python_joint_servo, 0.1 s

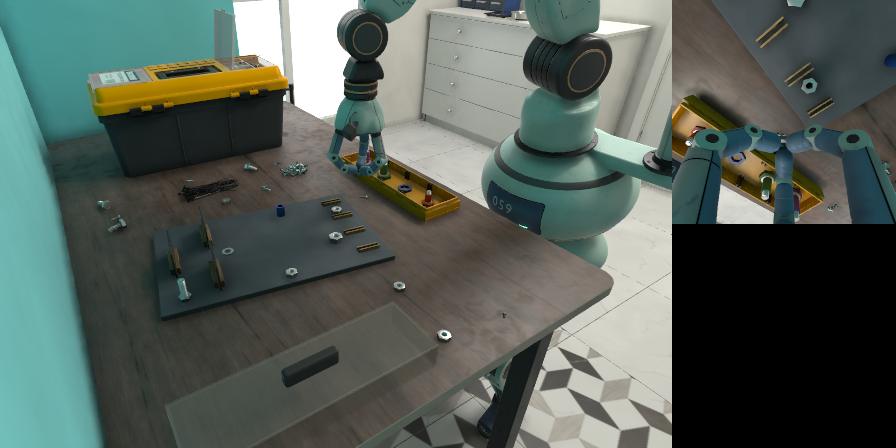R joints 18 13 119 5 37 55, 369 -127 80, 0 -1 -100, 22 -98 1, 8, tips 0 -12 132, 10 6 132, -10 6 132. Torso joints 161. Base. Camera 835 505 453, -46 -71 -53, -83 55 -1
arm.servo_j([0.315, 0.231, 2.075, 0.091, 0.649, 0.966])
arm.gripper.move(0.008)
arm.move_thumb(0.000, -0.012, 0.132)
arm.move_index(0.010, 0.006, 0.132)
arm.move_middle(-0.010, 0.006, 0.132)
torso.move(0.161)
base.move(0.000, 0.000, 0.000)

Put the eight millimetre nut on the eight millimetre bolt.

arm.servo_j([0.288, 0.158, 2.199, 0.090, 0.595, 0.835])
arm.gripper.move(0.000)
arm.move_thumb(0.000, -0.009, 0.130)
arm.move_index(0.006, 0.003, 0.130)
arm.move_middle(-0.006, 0.003, 0.130)
